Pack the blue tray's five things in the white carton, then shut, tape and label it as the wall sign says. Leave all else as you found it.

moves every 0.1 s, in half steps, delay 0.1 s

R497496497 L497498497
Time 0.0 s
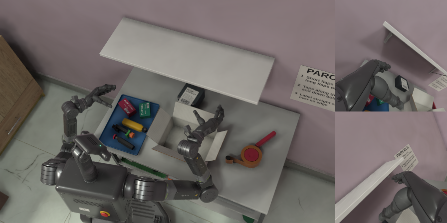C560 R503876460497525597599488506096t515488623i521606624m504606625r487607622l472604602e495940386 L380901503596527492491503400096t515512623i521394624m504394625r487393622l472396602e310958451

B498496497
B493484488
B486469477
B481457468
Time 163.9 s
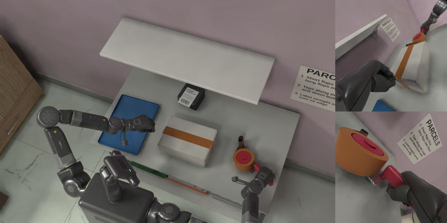C560 R571965409530594516551470581000t528565608i522547581m511531575r492527574l482528572e529894311 L429925463532594511411534469000t515456624i521445625m504450625r487449622l472447610e324850448

R499484499t500499500i500500499m500500499r500501500l499500500
R499480499t500499500i500501500m500501500r500501500l499501500
R497482500t500499500i500501500m500502500r499502501l499501500
Rt500499500i500501500l499502501
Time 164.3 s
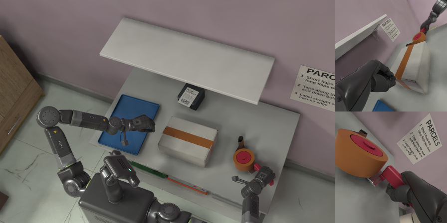C560 R571962409530594515550471581000t529562610i522548583m510532577r492528575l481528574e529894310 L429925463532594511411534469000t515456624i521445625m504450625r487449622l472447610e324850447

R497490500t497485507i499504515m496510519r498511521l496511518
R497490500t495468513i499524537m493529538r496535539l493533532
Rt493464512i499542538m493552541r495553540l495557531
R497494500t493468507i500541523m497554528r497536523l496549517
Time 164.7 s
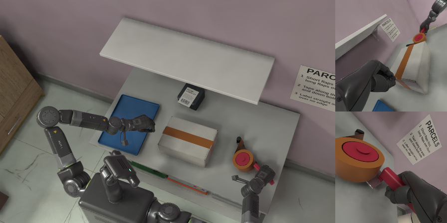C560 R571961409530594515550471581000t525541620i520560612m505548607r489548606l477548600e529893310 L429925463532594511411534469000t515456624i521445625m504450625r487449622l472447610e324850447

Rt493476502i501520506m501530509r500523507l497525503
R499494499t493483501i500501501m501507502r501510502l499507499
Ri500495501m501496501
R499494499i500495500m500496501r500505501
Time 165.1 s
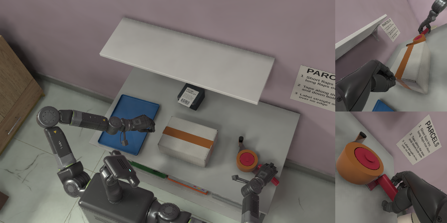C560 R571961409530594515551471581062t517511624i521588625m504588625r488582621l472587610e529893310 L429925463532594511411534469000t515456624i521445625m504450625r487449622l472447610e324850447

hold
R497494500i500499500
hold
R499494499
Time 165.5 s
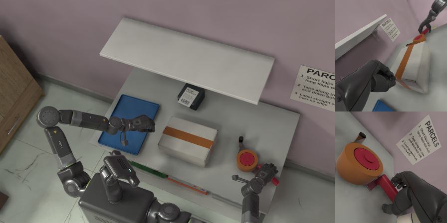C560 R571960409530594515551471581062t515508624i521585625m504585625r487585622l472588610e529893310 L429925463532594511411534469000t515456624i521445625m504450625r487449622l472447610e324850448

R499494499
R499494499
hold
R499494499501502501500
R504488490512506508500
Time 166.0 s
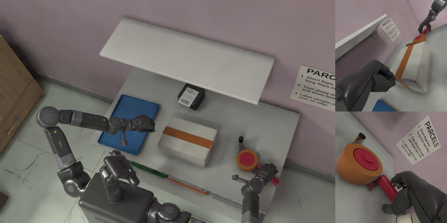C560 R571960409530594515551471581062t515508624i521585625m504585625r487585622l472588610e529893310 L429925463532594511411534469000t515456624i521445625m504450625r487449622l472447610e324850448

R508480480522510515500
R512478473527514517500e483494465
R510478474529516519500
R512480476529516519500
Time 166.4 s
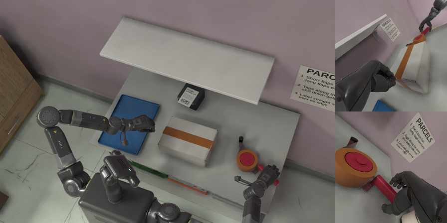C560 R573957406523594526559466573062t515508624i521585625m504585625r487585622l472588610e526892304 L429925463532594511411534469000t515456624i521445625m504450625r487449622l472447610e324850448

R512480476529514519500
R508484483520510513500
R504490490512506508500
hold
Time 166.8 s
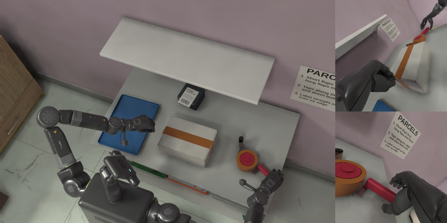C560 R575954402515591539568462562062t515508624i521585625m504585625r487585622l472588610e524892300 L429925463532594511411534469000t515456624i521445625m504450625r487449622l472447610e324850447

hold
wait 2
R497496500
R496496502
R494496500
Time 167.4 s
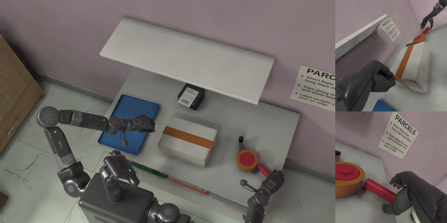C560 R575954402515590540569462561062t515508624i521585625m504585625r487585622l472588610e523892300 L429925463532594511411534469000t515456624i521445625m504450625r487449622l472447610e324850447

hold
R497496500
hold
hold
R512500511
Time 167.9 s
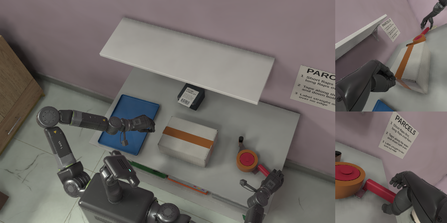C560 R574953402515590540569462561062t515508624i521585625m504585625r487585622l472588610e523892300 L429925463532594511411534469000t515456624i521445625m504450625r487449622l472447610e324850447

R528502523503500500500
R539502531
R541504533
R544500541
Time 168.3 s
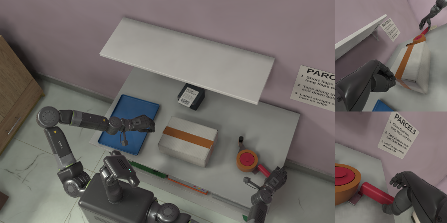C560 R581954407515590541569461561062t515508624i521585625m504585625r487585622l472588610e527893306 L429925463532594511411534469000t515456624i521445625m504450625r487449622l472447610e324850447

R548498551
R549496562
R545496569
R538496577
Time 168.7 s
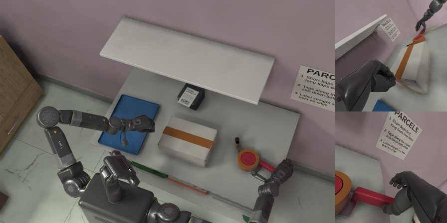C560 R590955418514590541569461561062t515508624i521585625m504585625r487585622l472588610e532897317 L429925463532594511411534469000t515456624i521445625m504450625r487449622l472447610e324850447

R529496580503502500500
R521494583
R513494583t500501500
R503494585
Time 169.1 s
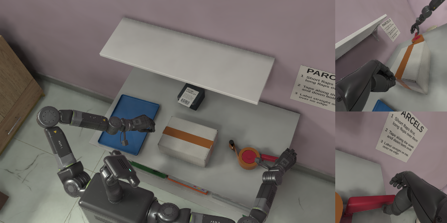C560 R595955434514590542570461560062t515508624i521585625m504585625r487585622l472588610e535902332 L429925463532594511411534469000t515456624i521445625m504450625r487449622l472447610e324850447

R493496584e504512575
R482494584t500501500
R474494580500502500500
R467496573t500501500
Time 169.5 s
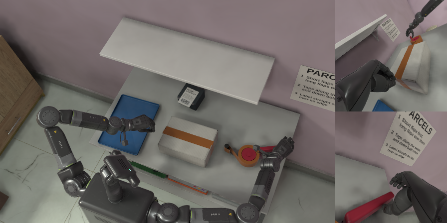C560 R593955450514590542570461560062t514508624i521585625m504585625r487585622l472588610e535904346 L429925463532594511411534469000t515456624i521445625m504450625r487449622l472447610e323850447

R467494562
R472490545t501501500
R481478523
R490460499
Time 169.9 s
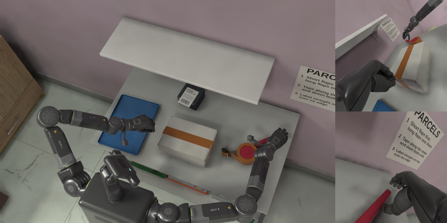C560 R588953459514590541570461559061t514509624i521585625m504585625r487585622l472588610e535905353 L429925463532594511411534469000t515456624i521445625m504450625r487449622l472447610e323850447

R495442479
R490424466
R483416465t500499500
R482432475
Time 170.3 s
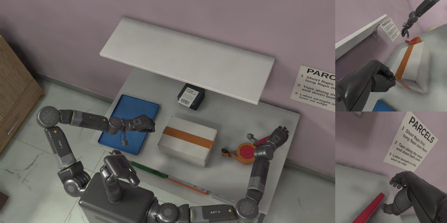C560 R586941455515590542571461559061t515509624i521585625m504585625r487585622l472588610e536901346 L429925463532594511411534469000t515456624i521445625m504450625r487449622l472447610e323850447

R487458485
hold
hold
hold
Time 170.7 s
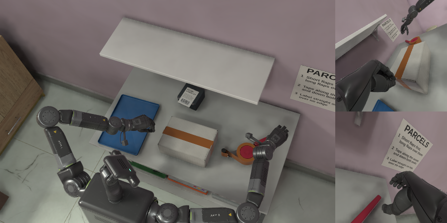C560 R585936453514590542570461559062t515508624i521585625m504585625r487585622l472588610e536899343 L429925463532594511411534469000t515456624i521445625m504450625r487449622l472447610e324850447

hold
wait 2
B503500504
B510500516
B517500527
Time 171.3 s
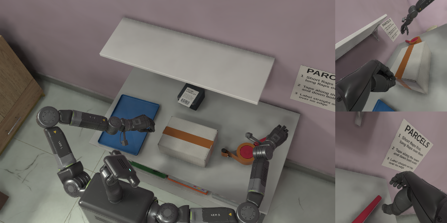C560 R584935457514590542570461560062t515508624i521585625m504585625r487585622l472588610e536899347 L428925464532594512412534468000t515456624i521445625m504450625r487449622l472447610e323850448

R497500506500500500500 L499502504500500500500 B518500528
B511499517
L497496497
hold
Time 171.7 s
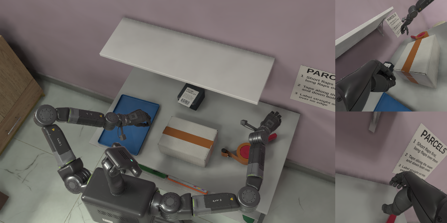C560 R580937473511590542566461564062t515508624i521585625m504585625r487585622l472588610e539899359 L424926472531594513413534463000t515456624i521445625m504450625r487449622l472447610e319850448

hold
hold
hold
hold
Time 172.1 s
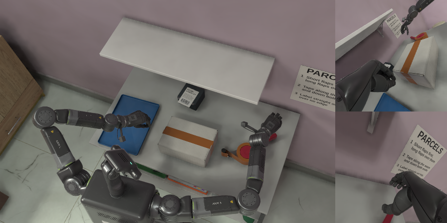C560 R580936471511590543566461564062t515508624i521585625m504585625r487585622l472588610e538899359 L424925471531594513413534463000t515456624i521445625m504450625r487449622l472447610e319850448

hold
hold
R471492484495518514500t500502500i500498500m500498500r500498500l500501499
R447490472491536530500t500508500i500492500m500492500r500492500l500495499
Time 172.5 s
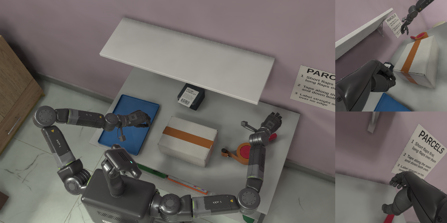C560 R579936471510590542569463562061t515508624i521585625m504585625r487585622l472588610e538899358 L424925471531594513413534463000t515456624i521445625m504450625r487449622l472447610e319850448

R428484463489548539500t500507500m500492500l500494499
R428484460489552539500t500509500i500496500m500498500l500493500
R428484460486552539500t500501500i500499500m500498500l500498500
R428486460487550540500t500503500i500495500m500495500r500496500l500494500
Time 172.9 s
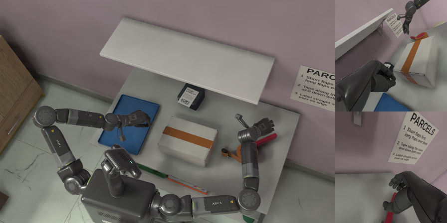C560 R565934463499594533592487538047t515517624i521578625m504579625r487578622l472580609e539898358 L424925471531594513413534463000t515456624i521445625m504450625r487449622l472447610e319850448

R428486460487550540500t500503500m500495500
R428488460487550540500t500508499m500498499
R428486460486550541500t501521496i500490498m500495499
R426486459486550541500t500501500i500499500m500499500
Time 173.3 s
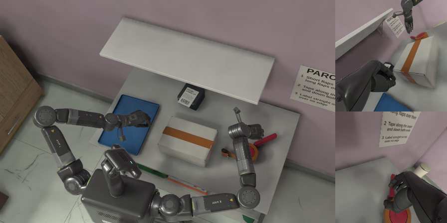C560 R552932456484594529599514506032t515525623i521572625m504574625r488574622l472576609e538896362 L424925471531594513413534463000t515456624i521445625m504450625r487449622l472447610e319850448

R428488457486550541500t500495501i500502500
R428488457487550540500
R428488460487550540500
R428488463487550540500
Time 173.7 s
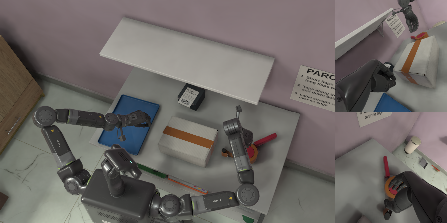C560 R538930448470591529588539472037t515521624i521573625m504573625r488574622l472576609e538895365 L424925471531594513413534463000t515456624i521445625m504450625r487449622l472447610e319849448

R424488473489550539500e498492514
R419488487494552536500
R410488511505554527500
R402490534515556517500
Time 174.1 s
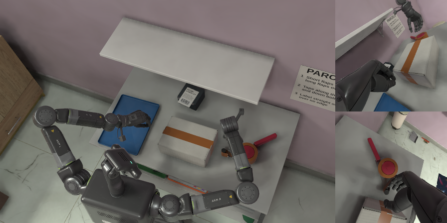C560 R523928446461584539563555445038t515521624i521573625m504573625r488574622l472576609e537895367 L424925471531594513413534463000t515456624i521445625m504450625r487449622l472447610e319849448

R396490553520558511500
R392490563523560508500
R393490567523560508500
R392490569523560508500
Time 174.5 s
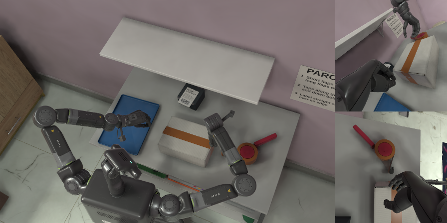C560 R504927459477575562536566434038t515521624i521573625m504573625r488574622l472576609e534896379 L424925471531594513413534463000t515456624i521445625m504450625r487449622l472447610e319849448

R392490569523560508500
R391490570523560508500e454496593 L499498499
R391490570524560506500
R393490570524560506500
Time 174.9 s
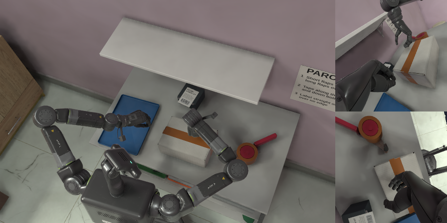C560 R485925473501564577507577436038t515521624i521573625m504573625r488574622l472576609e526895397 L424925471531594513413534463000t515456624i521445625m504450625r487449622l472447610e320849448

R403494571523560508500
R416498575522556509500
R442502577513546507500
R466506578502532504500
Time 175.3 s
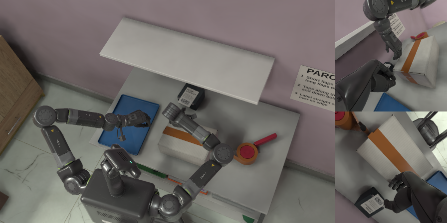C560 R469925488527554579483584448038t515520624i521573625m504573625r488574622l472576609e511895414 L423925471531594513413534463000t515456624i521445625m504450625r487449622l472447610e319849448

R487510581494524503500
R500514582493520504500
R505518576493520504500
R508522568493518504500
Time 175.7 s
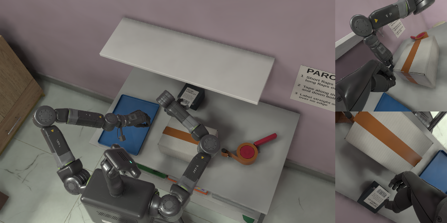C560 R468928503538559572473581448038t515520624i521573625m504573625r488574622l472576609e498895424 L423925471531594513413534463000t515456624i521445625m504450625r487449622l472447610e319849448

R506528549492512503500 L500498497
R505536530492504503500
R507544512492500506500
R507546504492500506500
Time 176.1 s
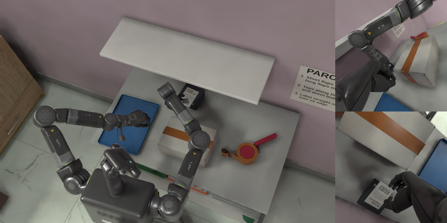C560 R469935511540564566468577445038t515520624i521573625m504573625r488574622l472576609e490896428 L423925471532594513413534463000t515456624i521445625m504450625r487449622l472447610e319850448

R506546503492500506500
R503544503492500506500
R501532501493500504500
R503518500
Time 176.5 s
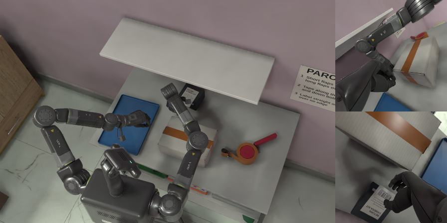C560 R470943511538569562465573441038t515520624i521573625m504573625r488574622l472576609e487900429 L423925471532594513413534463000t515456624i521445625m504450625r487449622l472447610e319850448

hold
hold
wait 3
R501498496
R503498494
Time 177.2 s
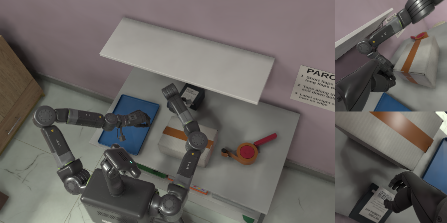C560 R470945512537569562465572441038t515520624i521573625m504573625r488574622l472576609e487900429 L423925471532594513413534463000t515456624i521445625m504450625r487449622l472447610e319850448

hold
hold
hold
R506508503t500503500i500498500m500497500r500497500l500496500
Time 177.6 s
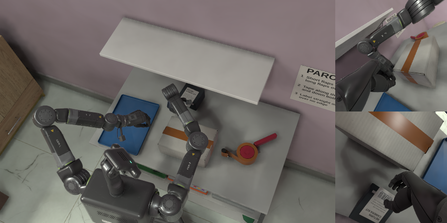C560 R470945511537569562465572441038t515520624i521573625m504573625r488574622l472576609e488900429 L423925471532594513413534463000t515456624i521445625m504450625r487449622l472447610e319850448

R510516507t500505500i500496500m500495500r500495500l500494500 Lt500502500i500499500m500497501r500496500l500496500
R512516508t500505500i500496500r500495500 Lt500511500i500493500m500492500r500493500l500491500
R509508508500498500500t500505500i500496500m500495500r500495500l500495500 Lt500516500i500488500m500488500r500488500l500487500
Rt500504500i500496500m500495500r500495500l500495500 Lt500516500m500489499r501492499l500488500
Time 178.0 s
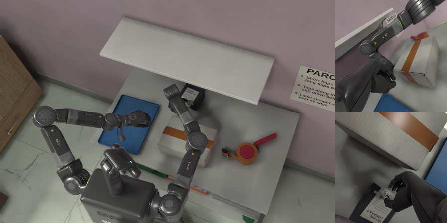C560 R472947513537569562465572440028t515526624i521569625m504568625r488569622l472569609e487901429 L423925471532594513413534463008t515464624i521439625m504443625r487443622l472439610e319850448

R501498501t500504500i500496500m500495500r500495500l500495500 Lm500490500r500491500l500491500
R503496500t500504500i500496500m500495500r500495500l501495500 Lr500493500
Rt500504500i500496500m500495500r500495500l501495500
R503494500t500504500i500496500m500495500r500495500l500495500
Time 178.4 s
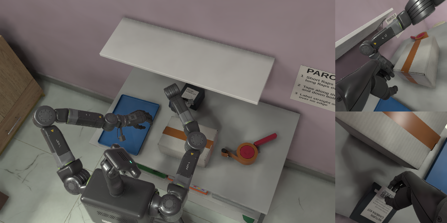C560 R472947514537569562465572440017t515530624i521564625m504561625r488562622l473563609e486901429 L423925471532594513413534463026t515474624i521433625m504433625r488433621l472431610e319850448

R501490499t500504500i500496500m500495500r500495500l500495500
R501488499t499504500i500496500m500495500r500495500l500495500
R501490499t499505500i500495500m500495500r500495500l500495500
R503490500t500505500i500495500m500495500r500495500l500495500
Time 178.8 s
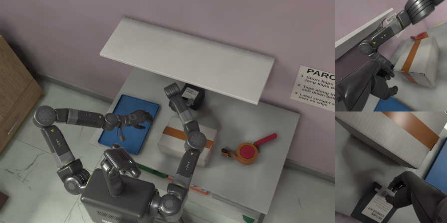C560 R472946514537569562465572440007t515535624i521559625m504555625r487556622l472557609e486900429 L423925471532594513413534463026t515474624i521433625m504433625r488432621l472431610e319850448

R503490500t500505500i500495500m500495500r500495500l500496500
R503490500t500505500i500495500
R501492499i500495500
R501494499t500503499i500499500r500497500l500497500
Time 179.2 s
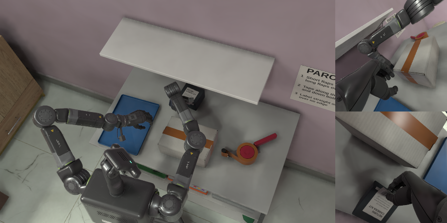C560 R473945514537569562465572440000t515539625i521553626m504552626r487551622l472553609e485899430 L423925471532594513413534463026t515474624i521433625m504433625r488432621l472431610e319850448

R501494499t501507497i500499498m500497498r500496500l500497500
R501492499
R501490499t501508498i500498499m500495498l501498500
R498478493508500497500
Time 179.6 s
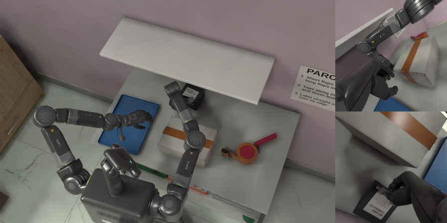C560 R473944515537569562465572440000t515540624i521553624m503552626r487548622l472550609e485899430 L423925471532594513413534463026t515474624i521433625m504433625r488432621l472431610e319850448

R494462486517500491500t500506498
R489448476522498488500
R486442471524496486500t500506498i500496499m501498499
R485438467525492488500r500499500
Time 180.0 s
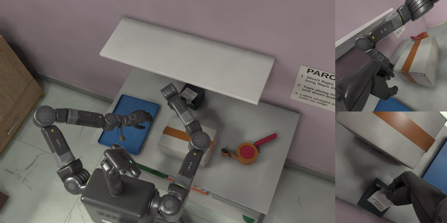C560 R471935512540558571471581449000t515540624i521553625m503550625r487548622l473549609e493897427 L423925471532594513413534463026t515474624i521433625m504433625r488432621l472431610e319850448

R485436461525490488500
R493440452524484489500
R508448442521478489500
R530464427514462494500
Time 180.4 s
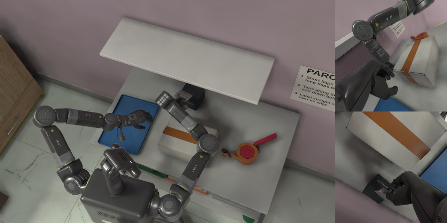C560 R469924504537543583482590461000t515540624i521553625m504550626r487547622l473549609e504894420 L423925471532594513413534463026t515474624i521433625m504433625r488432621l472431610e319850448

R548476414507448498500 L504498496
R561488403503438500500 L524500486496498507500
R567492399501434501500 L544504476493496513500
R572494397501432501500 L558506470489494517500
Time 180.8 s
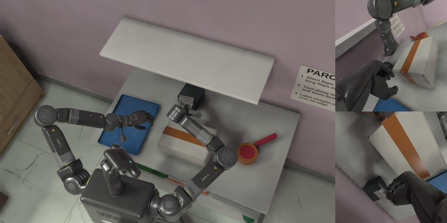C560 R478920487504539592498592461000t515540624i521553625m504550626r487547622l473549609e524896399 L427926469528595511413530462026t515474624i521433625m504433625r488432621l472431610e326846448

R572496400501434501500 L558508467489494517500
R566496400503434500500 L557506468489494517500
R559496405501434499500 L556506467491494516500
R547496409499434499500 L556506470491494516500
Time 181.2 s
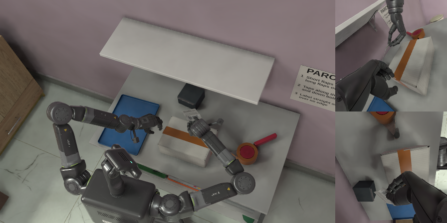C560 R490920467465538586514593465000t515540625i521553625m504550626r487547622l473549609e537898371 L438928463516599505412517457026t515474624i521433625m504433625r488432621l472431610e347835443

R531500420497434497500 L554506469488496516500
R515504432496440496500 L549508474489496515500
R504506443496448493500 L545504479493496510500
R496506449496454493500 L538508480495496509500
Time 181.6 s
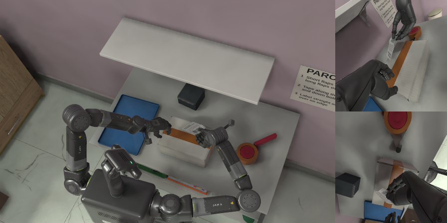C560 R493921453436541565529591471000t515540624i521553625m504550626r487547622l473549609e538898358 L448930457507600499412505453026t515474624i521433625m504433625r488432621l472431610e370827429

R491506448494450492500 L535516480495496509500e586500443
R490508444494446492500 L536524479496498507500e571512465
R491506454494456495500 L529522483
R493504472496472496500 L518516490
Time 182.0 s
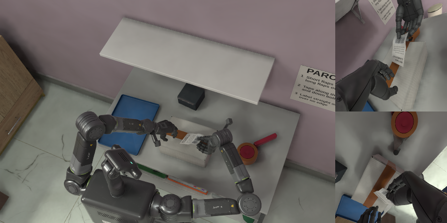C560 R491923442421546541541589479000t515540624i521553625m504550626r487547622l473549609e539898355 L454934454502600497412500452026t515474624i521433625m504433625r488432621l472431610e384828421

R494500489
hold
L497498497
R499498499500500500500
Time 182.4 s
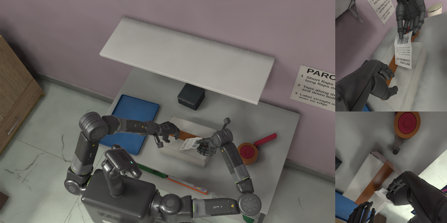C560 R491923441419547536543588481000t515540624i521553625m504550626r487547622l473549609e539898355 L455934453502600497412500452026t515474624i521433625m504433625r488432621l472431610e385829422

hold
hold
hold
hold
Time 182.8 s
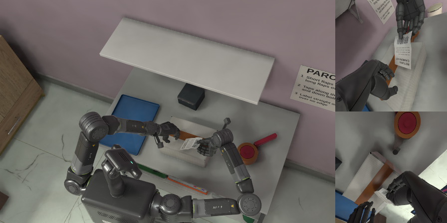C560 R491923441419547536543588481000t515540624i521553625m504550626r487547622l473549609e539898355 L455934453502600497412500452026t515474624i521433625m504433625r488432621l472431610e385829422

R494498500 L497496500
hold
hold
hold
R500506506504494496500 L496498499
